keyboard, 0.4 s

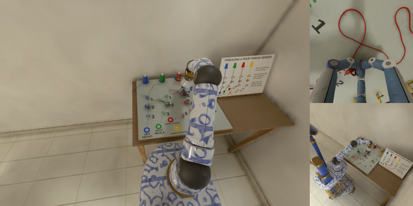R 237 661 638, -1 100 5, 82 -2 57, 0, tips 0 -8 133, 6 4 132, -7 4 133. Base. Head -6 51. Camera 1457, 0 78 62, 100 0 0

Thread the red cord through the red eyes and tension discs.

> s4 middle -1 0 1
